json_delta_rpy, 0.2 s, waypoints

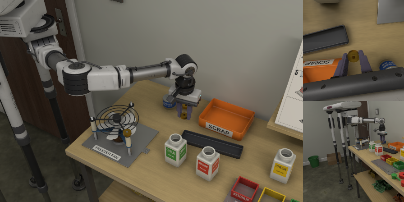R 804 -113 74, 0 0 -100, -96 27 0, 27. Base. Camera 883 -1124 998, -15 75 -64, 99 16 -5

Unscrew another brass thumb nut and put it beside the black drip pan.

{"arm": {"position": {"x": 19.1, "y": 4.7, "z": -37.0}, "rotation": {"roll": -0.1, "pitch": -0.5, "yaw": -6.5}, "grip": 0.00}, "base": {"forward": -0.1, "left": 0.0, "turn_left": 0.0}}
